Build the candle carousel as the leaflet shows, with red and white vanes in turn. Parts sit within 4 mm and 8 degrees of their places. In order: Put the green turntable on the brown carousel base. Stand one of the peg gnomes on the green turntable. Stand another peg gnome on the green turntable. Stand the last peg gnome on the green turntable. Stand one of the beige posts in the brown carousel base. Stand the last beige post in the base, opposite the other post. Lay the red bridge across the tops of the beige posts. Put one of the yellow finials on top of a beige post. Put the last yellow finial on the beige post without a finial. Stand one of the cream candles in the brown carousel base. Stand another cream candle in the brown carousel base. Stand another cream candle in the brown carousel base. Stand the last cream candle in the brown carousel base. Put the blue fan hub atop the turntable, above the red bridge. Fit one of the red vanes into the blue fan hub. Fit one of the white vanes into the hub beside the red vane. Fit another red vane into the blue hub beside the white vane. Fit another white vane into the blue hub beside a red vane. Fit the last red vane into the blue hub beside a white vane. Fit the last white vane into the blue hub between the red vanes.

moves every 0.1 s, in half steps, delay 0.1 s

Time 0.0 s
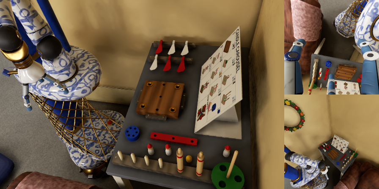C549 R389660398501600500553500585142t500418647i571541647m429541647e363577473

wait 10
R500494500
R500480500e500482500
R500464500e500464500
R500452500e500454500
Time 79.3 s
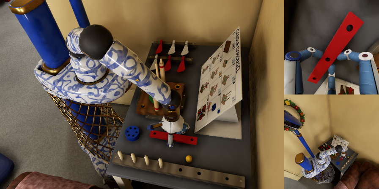C549 R506729380500600500526500596034t500469632i519512631m481511631e458601384

R526456526500516500500
R537432541500536500500
R542418550500552500500
R539412556500560500500
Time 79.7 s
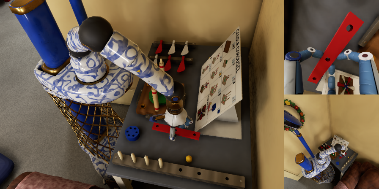C549 R511720385500600500539500592034t500469632i519512631m481511631e459595389

R533412559500562500500i501497500m500497500
R519412562502564500500
R504414567502564500500
R488416569500562500500
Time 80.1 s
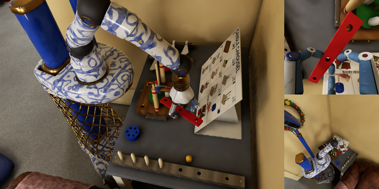C549 R517702397500600500575500566034t500469632i519511631m481511631e459583402

R476418570500562500500
R468420570502562500500
R462422571502562500500
R460424571502562500500
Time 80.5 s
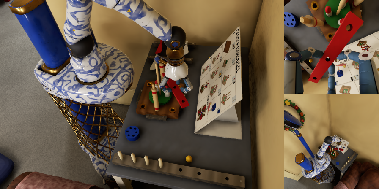C549 R513685412501600499597499526034t500469632i519511632m481511632e451570419

R460426571502562502500
R462434567502550502500
R469448560502536502500
R478474542502520502500
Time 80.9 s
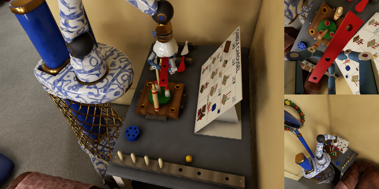C549 R505669427501600500599499484034t500469632i519511632m481511632e438562435

R488500523500508500500
hold
R498504502
R500500500502500502500
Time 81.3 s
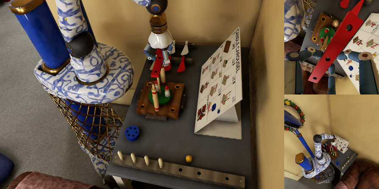C549 R502667433501600499597499475034t500469632i519511632m481511632e434560440

hold
hold
hold
hold
R498502500
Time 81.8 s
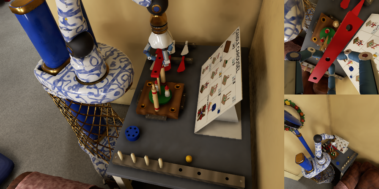C549 R502667433500600500597500475034t500469632i519511632m481511632e434561440

R494504499
R492506501
R492508501
R492508501
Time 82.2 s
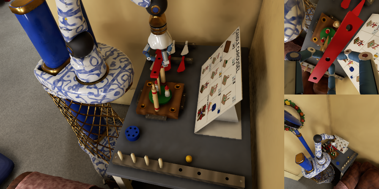C549 R501668433500600500597500475034t500469632i519511632m481511632e434560440

R492508501
R492508503
R492508503
R492508501
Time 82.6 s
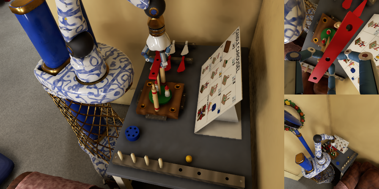C549 R500670433500600500597500475034t500469632i519511632m481511632e434560440

R492508501
R492508501
R496508502
R498510502
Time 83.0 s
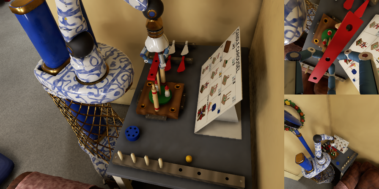C549 R498672434500600500597500475034t500469632i519511632m481511632e433560441

R500512500
R500512500
R500510500
R500510500
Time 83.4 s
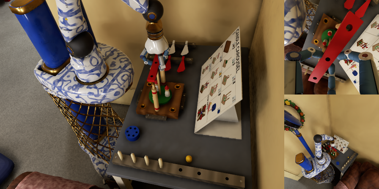C549 R498674434500600500597500475034t500469632i519511632m481511632e435561440

R500510500
R500512500
R500512500
R500512500
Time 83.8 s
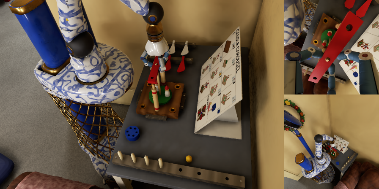C549 R498677434500600500597500475034t500469632i519511632m481511632e436561438

R500510500
R500510500
R500512500
R500512500
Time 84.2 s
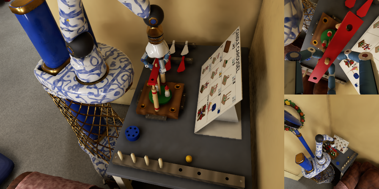C549 R498679434500600500597500475034t500469632i519511632m481511632e438562437

R500510500
R500510500
R500512500
R500512500
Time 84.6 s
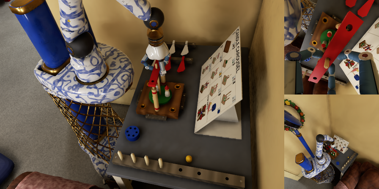C549 R498682434500600500597500475034t500469632i519511632m481511632e440562436

R500510500
R500510500
R500510500
R500512500
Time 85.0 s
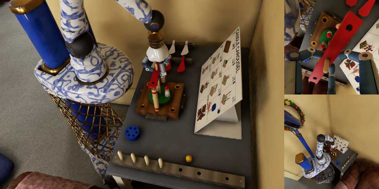C549 R498684434500600500597500475034t500469632i519511632m481511632e442563434

R500512500
R500512500
R500510500
R498510500
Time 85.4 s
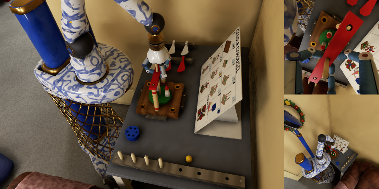C549 R498687434500600500597500475034t500469632i519511632m481511632e444564433

R498510500
R500512500
R502510500
R500506500
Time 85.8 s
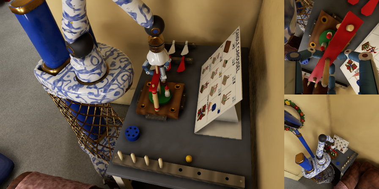C549 R498689434500600500597500475034t500469632i519511632m481511632e445564432

R500498500
hold
hold
hold
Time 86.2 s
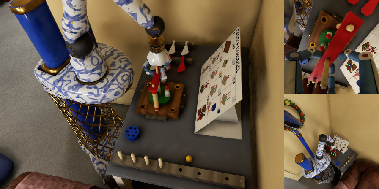C549 R498689434500600500597500475034t500469632i519511632m481511632e446564432

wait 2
Rt500503500i501498500
Rt500498504i506501504m494501506
Rt500482514i524512516m476512516
Rt500461515i539522516m461522516
Rt500456509i544527509m455527508
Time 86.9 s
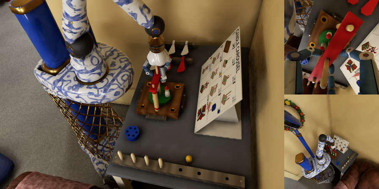C549 R498689434500600500597500475059t500459642i532517642m469517643e446564432

Rt500472502
Rt500485498
Rt500493499i506504499m494504499
hold
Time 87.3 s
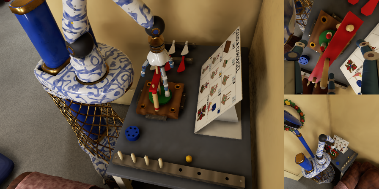C549 R498689434500600500597500475142t500420647i570540647m430540647e446564432

R500496498t500505500i497498500m503499500
R500480496t500513500i491495500m509495500
R499464486i490495499m509495499
R502458456t500509499i491495499m509495499
R506460424500498500500t500506499i491495499m509495499
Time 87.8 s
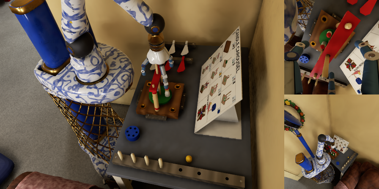C549 R498686433500600500597500475128t500429647i563536647m437536647e443563433

R510468401500494500500i490494500m510494500
R515478393500488500500t500505500i489494500m511494500
R521496391498474500500t500506500i489493500m511494500
R527514392498460500500t500507500i489494500m511494500
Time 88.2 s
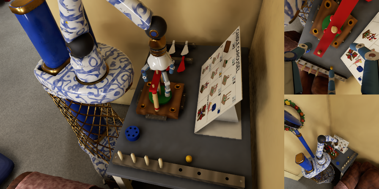C549 R500679414500600501598500479106t500436646i551530646m448530646e440563429

R533536396498454500500t500508500i489494500m511494500
R534552403498454500500t500508500i489494500m510494500
R534560407498456500500t500509500i490494500m510494500
R534564409498462498500t500509500i490494500m510494500
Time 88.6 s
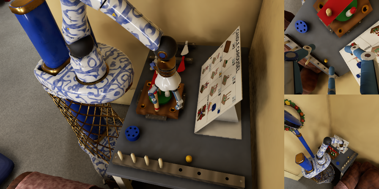C549 R506685392500600501600500509081t500445647i539523646m461523646e447571414

R532564410498480498500t500509500i496497500m504497500
R532566412t500512500i496497500m504497500
R531568414t500512500m503498500
R531570416t500501500i498499500m502499500
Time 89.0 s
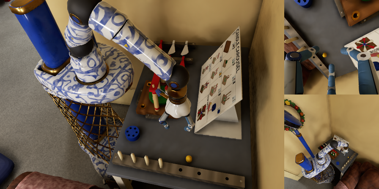C549 R513698373500600501597500526061t500457647i531518646m468518647e455584398

R529572420t500503499i493496498m508496498
R524572432t500503500i499500500m501500500
R516564457t500503500i499499500m502499500
R508550481t500505499i496498499m504497499
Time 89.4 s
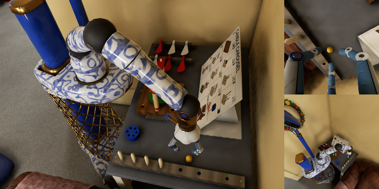C549 R518713356500600501597500526049t500463646i526515646m474515646e462600387

R504526498t500502500i502501500m498501500
Rt500503500i498499500m502499500
Rt500501501i503502501m496502501
R500500500500498500500
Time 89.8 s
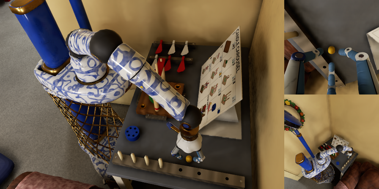C549 R519719354501600500597499526046t500467646i526515646m474515646e464606385

R500500500
hold
hold
R500522500t500504500i498499500m503499500
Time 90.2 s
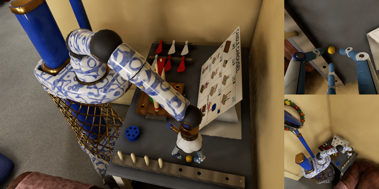C549 R519719354500600500596500527049t500467647i528516646m472516646e464606385

R500542498500502500500t500505500i496498500m504498500
R500550498t500505500m504498500
R500544500500500500500t500505500i496498500m504498500
R498526502t500505500i496498500m504498500
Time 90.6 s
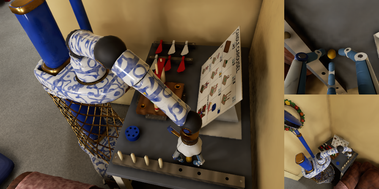C549 R519728354500600500597500526041t500472647i525514646m475514646e465610383

Rt500505500i496498500m504498500
R500500500t500505500i496498500m504498500
Rt500505500i496498500m504498500
Rt500505500i496498500m504498500
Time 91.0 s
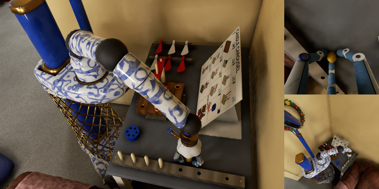C549 R519730354500600500597500526030t500479647i520512646m479512646e466612383

Rt500505500i496498500m504498500
Rt500505500i496497500m504497500
R500498500t500505500i496497500m504497500
R500492500t500501500i500499500m501499500
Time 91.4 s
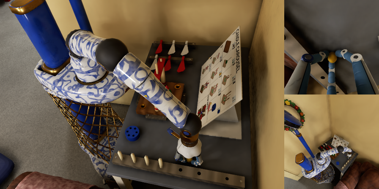C549 R519730354500600500597500526021t500484647i517510647m483510647e466612383

R500484500t500505497i494496496m507496496
R500476500t500510495i487492493m513493493
R500472500t500514493i484491491m516491491
R500480500
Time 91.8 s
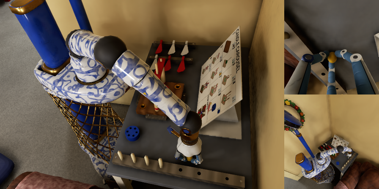C549 R519726354500600500597500526018t500485647i516509646m484509646e466611383

Rt500512494
hold
hold
R496484526e491478507
R491468555
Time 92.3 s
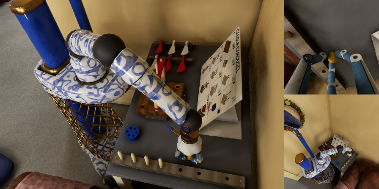C549 R519724354500600500597500526018t500485646i515509646m484509646e465609384

R489452579
R488446593
R488442599
R490442599500500502500
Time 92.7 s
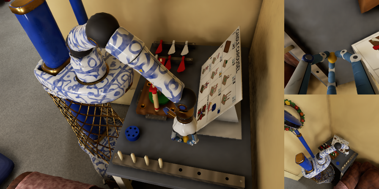C549 R517714371501600500596499526018t500485646i515509646m485509646e463596391

R492440600
R494440598
R496436600
R499436600
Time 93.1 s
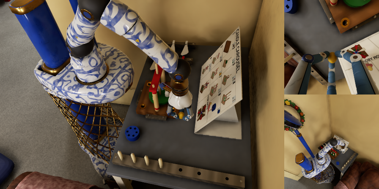C549 R515702392500600499597500526018t500485646i515509646m485509646e460583404

R502436598
R502436597500500502500
R500436596
R496438600
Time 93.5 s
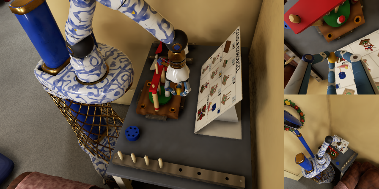C549 R515689412500600498596501526018t500486646i515510646m485509646e456573418

R490442599
R482448599
R471454602
R457462601500502502500
